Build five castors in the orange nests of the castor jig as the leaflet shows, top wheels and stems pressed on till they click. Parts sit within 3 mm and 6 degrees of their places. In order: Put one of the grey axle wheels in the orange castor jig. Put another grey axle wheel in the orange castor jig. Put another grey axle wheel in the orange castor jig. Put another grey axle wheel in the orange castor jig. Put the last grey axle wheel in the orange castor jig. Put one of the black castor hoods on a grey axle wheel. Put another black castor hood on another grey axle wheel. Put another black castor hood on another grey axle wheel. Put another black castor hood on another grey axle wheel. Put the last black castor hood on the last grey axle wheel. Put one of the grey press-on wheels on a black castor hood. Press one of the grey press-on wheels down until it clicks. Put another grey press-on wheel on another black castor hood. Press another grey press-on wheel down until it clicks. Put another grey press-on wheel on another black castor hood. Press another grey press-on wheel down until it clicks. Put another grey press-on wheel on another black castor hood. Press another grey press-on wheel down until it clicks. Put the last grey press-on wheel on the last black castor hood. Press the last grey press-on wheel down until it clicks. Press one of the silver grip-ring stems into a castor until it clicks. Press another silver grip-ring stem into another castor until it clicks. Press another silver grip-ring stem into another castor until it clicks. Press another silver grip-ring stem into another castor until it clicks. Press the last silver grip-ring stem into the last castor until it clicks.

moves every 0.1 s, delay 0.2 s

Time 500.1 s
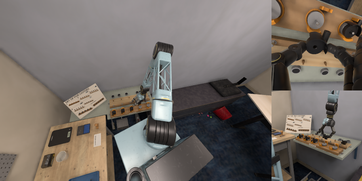C553 R510769406481598499413483455044t500465676i530603674m500532678r470595675e544588397

hold
R502502487499499499500
R505505475
R505510472499500499500
R504514479499500498500
R502515489
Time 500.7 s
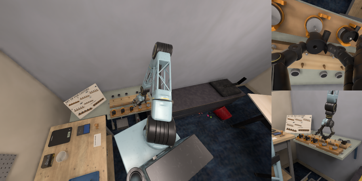C553 R511770402482598498413483454044t500465676i530603674m500532678r470595676e543588397

R500513497
R501514499
R501517500t500511497i500504498m500483495
R500518500t500504499i500502499m500494499
R499514500t500499500i500499500m500500501
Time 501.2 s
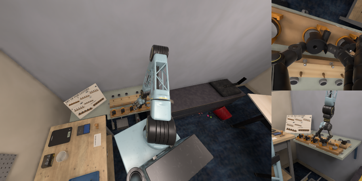C553 R512777396484599497413484454044t500465676i530603674m500532678r470595676e539594400

R500507500i500498501m500501500
R500503500t500499500
Ri500497502m500500499
Rt500497500i500501500m500503500r500504498
Rt500493500i500509494m500507500r500512494
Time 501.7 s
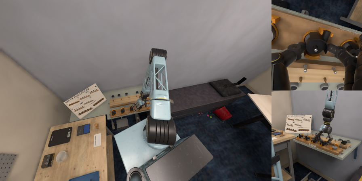C553 R512783396484599497413484454048t500463676i530603673m500534678r470595676e538600401

Rt500492500i500515490m500508500r500516492
R500498500t500495500i500511492m500505500r500519489
R500487500t500498500i500515488m500502500r500514491
R500474501r500512491
R503466509i500510492r500508493
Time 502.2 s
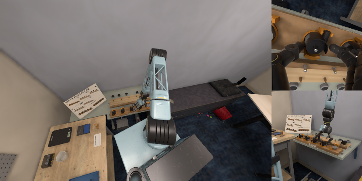C553 R512783396484599497413484454062t500456676i530611668m500541678r470611667e538600401

R506467520500500501500t500499500i500508493m500501500
R512479536i500508493
R516493548500500501500i500505496r500502499
R517503554i500505496e530512499
R517505556i500502498
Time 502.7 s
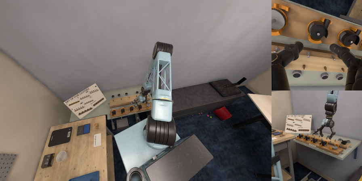C553 R514770401483599497413484454063t500456676i530620662m500542678r470623658e546587397

R516504556501501501500
R517504555i500502498
R517504555
R517504554
R514503548501500501500
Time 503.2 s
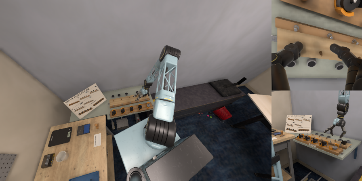C553 R522770428482598497413483454063t500455676i530622659m500542678r470625657e560596396

R511503538
R508502522
R503500510
hold
hold
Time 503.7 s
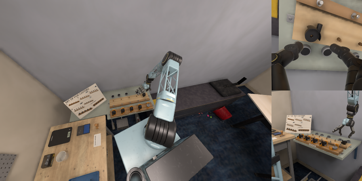C553 R529772453481598497413482455063t500455676i530623659m500542678r470625657e566607397

hold
R499513497504500499500
R498526496506500498500
R497534495506500498500
R499531498t500502500i500502498m500498500
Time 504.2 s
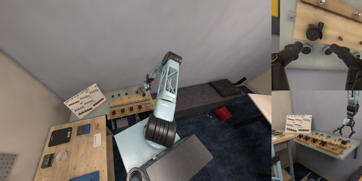C553 R530773453481598500413483454063t500455676i530623659m500542678r470625657e565607397

R500524498502500499500t500505500m500495500
R501516500
R500508500t500505500i500502498m500495500
Rt500505500m500495500
Rt500505500m500495500
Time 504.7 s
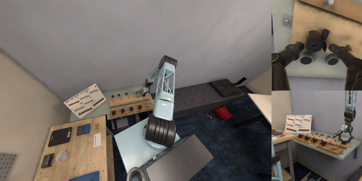C553 R529787452484599505412488453057t500459676i530622659m500539678r470625657e561616400

Rt500505500m500495500
Rt500499500m500495500
R500494500t500503499m500496499
R500483500t500509498i500499500m500488497r500496503
R500469500t500515496i500496503m500481494r500493506
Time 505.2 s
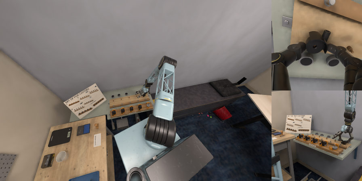C553 R529788452484599505412488453047t500463676i530622660m500534678r470625657e561617400

R500457499t500516496i500493505m500479494r500493506
R503457489499500501500t500516496i500494504m500478493r500492506
R507466473498500501500i500497502r500492506
R512481456497500501500i500499500m500478494r500492506
R513492448497500501500r500492505
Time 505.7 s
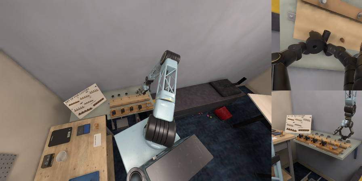C553 R530772451484598506412488453044t500464675i530609669m500532677r470617664e563602397

R514500444496500501500r500492505
R513504444496500501500r500493504
R513503449496500501500i500505497r500493504
R510503457
R507501471498500501500r500495502
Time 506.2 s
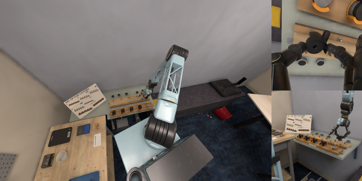C553 R536768426482598501412485454044t500464675i530603674m500532678r470605672e570591392

R503501487
Rr500497501
Rr500497501
hold
R500500497
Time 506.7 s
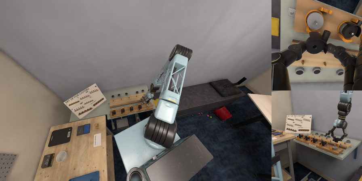C553 R539769413481598499413483455044t500464675i530607671m500532678r470598675e574590390

R503502487499499500500
R505504476499498500500
R506509474499498500500
R505513479
R502515489
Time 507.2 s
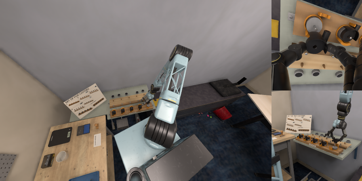C553 R540770410481598498413482454044t500464675i530608671m500532678r470595676e574590390

R500513496
R500514500
R500517499t500511498m500483496
R500518499t500504499m500494499
R500514501t500499500m500501500
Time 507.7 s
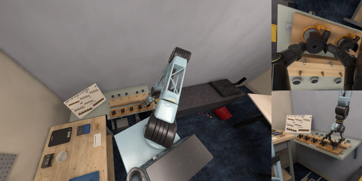C553 R541776403481598497414482453044t500464675i530608671m500532678r470595676e575596391

R500508500
Rt500499500
Rt500499500m500501500
Rt500497500m500502500
Rt500493500i500506496m500508500r500510495
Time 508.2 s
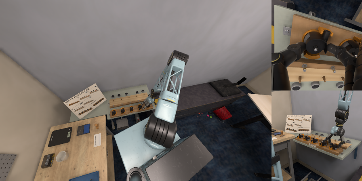C553 R542783403481598497414482453048t500462676i530608671m500534678r470595676e574602393

Rt500493500i500507495m500507500r500517491
Rt500496500r500517490
R500489500i500506496r500516489
R500475500i500505496r500513490
R498466508501499499500i500506495r500510492
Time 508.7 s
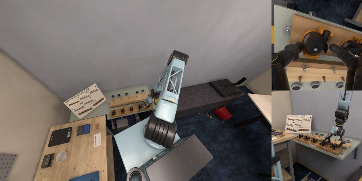C553 R542783403481598497414482453061t500456676i530613667m500541678r470612667e574601393

R495467518502498499500i500509492m500499500r500506495
R491478535503497499500t500502500i500507494m500497500r500503498
R490492547504497499500t500500501m500499500r500502499e484497505
R488502554505496498500t500501500i500502498e479507510
R487504556506496498500e479511511
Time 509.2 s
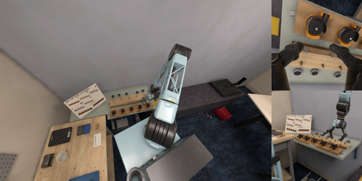C553 R540769410482598499414484451061t500457676i530623659m500541678r470624657e572589391

R487504556507496498500e481512510
R488504555507496498500e481513510
R488504555507496498500e482516510
R487504555507496498500e483516509
R488507554507497498500
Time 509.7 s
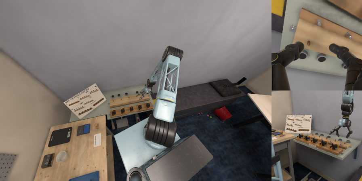C553 R533771441485599508418493443059t500458676i530624657m500540678r470624658e563595395

R488512553506497498500
R489516546
R492517537
R496512522
R498505509
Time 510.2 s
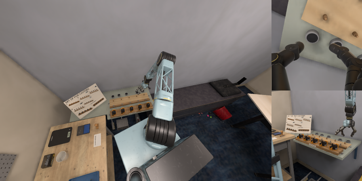C553 R527776467487598515421499439059t500458676i530624657m500540678r470624658e556607400

R499500501502500500500
hold
hold
R501513502
R501526502
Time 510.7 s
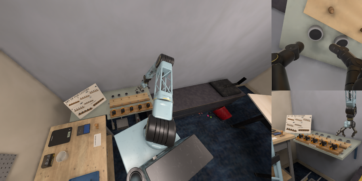C553 R526778471487598517421500439059t500458676i530624657m500540678r470624658e555613401

R500534501
R500529502t500501500m500498500
R500522500t500505500m500495500
R500514499
R500507500t500505500m500495500
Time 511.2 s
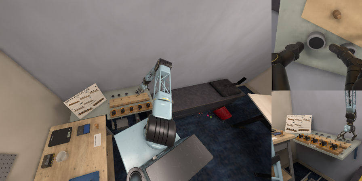C553 R526790471487598516421500439059t500458676i530624657m500540678r470624658e555624402

Rt500505500m500495500
Rt500505500m500495500
Rt500501500m500499500
Rt500503499i500499501m500494498r500500499
R500492500t500506499i500494505m500488497r500497503
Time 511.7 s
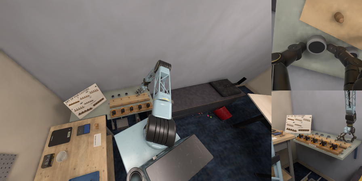C553 R526794472487598517421500439046t500464676i530624657m500534678r470624658e554628402

R500479500t500509498i500493506m500484496r500493506
R501465498i500492506m500486497r500492506
R501456494t500511498i500492506m500486497r500491507
R503455485i500492506r500493505
R506462472499501500500i500492505r500493504
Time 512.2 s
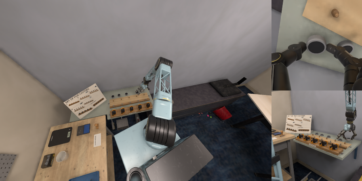C553 R527784471487598517421500439044t500464676i530616663m500532678r470615665e555620402

R509476459499502500500i500492505m500485496r500496503
R511489452t500509498i500492505r500495503
R511498449499501500500i500492505r500495503
R512500448499502500500i500492504r500499500
R511500448i500493503
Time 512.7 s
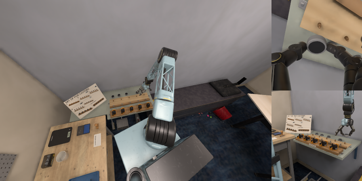C553 R531770454488598517420501440044t500465676i530604671m500532678r470605672e556598398

R511500448499502500500i500494503
R512500449
R512500449500502500500e500491497
R510500454e502492497
R508500462499501500500e501495498
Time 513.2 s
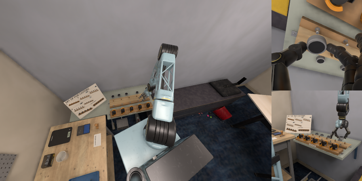C553 R537771427488598517418500443044t500465676i530595676m500532678r470601675e553590396

R505500475499501500500e497499500
R502500488e499499500
hold
hold
hold
